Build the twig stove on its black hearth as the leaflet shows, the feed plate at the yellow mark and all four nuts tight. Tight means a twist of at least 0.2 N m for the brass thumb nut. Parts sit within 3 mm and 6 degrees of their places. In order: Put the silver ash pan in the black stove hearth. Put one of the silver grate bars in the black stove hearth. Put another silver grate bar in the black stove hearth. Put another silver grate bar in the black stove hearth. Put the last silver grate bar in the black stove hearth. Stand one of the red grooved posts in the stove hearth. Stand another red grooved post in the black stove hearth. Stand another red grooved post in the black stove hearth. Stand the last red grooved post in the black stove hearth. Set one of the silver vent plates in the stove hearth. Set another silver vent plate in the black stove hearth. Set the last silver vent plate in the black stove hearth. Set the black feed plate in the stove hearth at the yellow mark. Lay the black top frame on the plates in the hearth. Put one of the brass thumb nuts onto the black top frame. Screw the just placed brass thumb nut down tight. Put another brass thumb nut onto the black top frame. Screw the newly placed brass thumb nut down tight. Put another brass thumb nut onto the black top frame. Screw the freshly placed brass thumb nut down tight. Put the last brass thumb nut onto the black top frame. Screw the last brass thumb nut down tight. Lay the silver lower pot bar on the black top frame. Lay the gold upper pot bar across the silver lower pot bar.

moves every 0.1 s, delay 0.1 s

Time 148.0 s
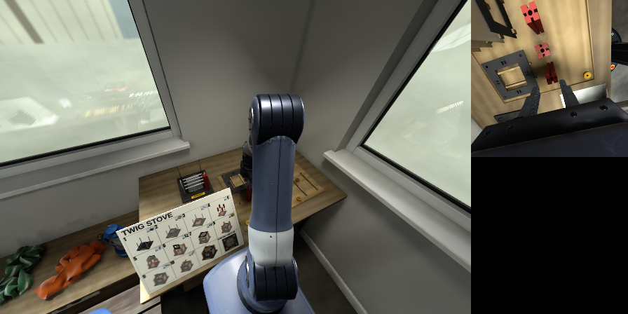C544 R519667371500600500543500410042e521542318

hold
hold
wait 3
R499500500
hold
hold
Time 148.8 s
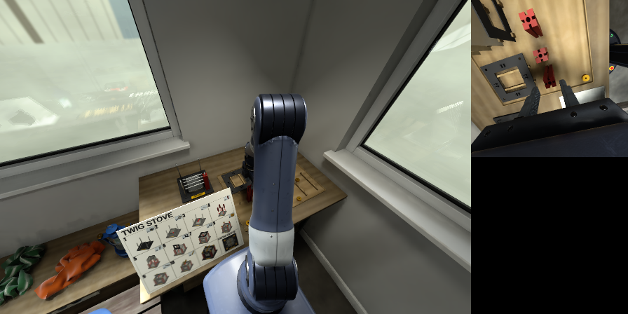C544 R519667371500600500543500410042e521542318

hold
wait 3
R501507499500499500500
R502514499
R502519499
R501520499
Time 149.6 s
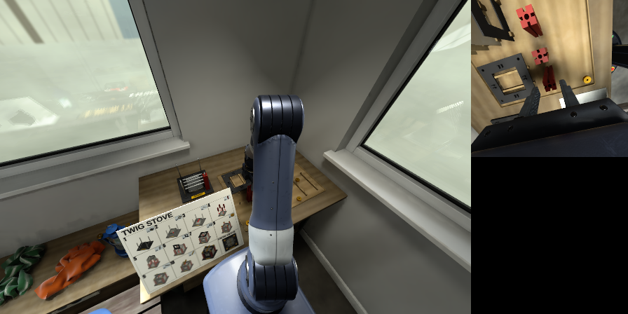C544 R520673371500600500544500410042e521544322

R500519499
R500515499
R500509499
hold
hold
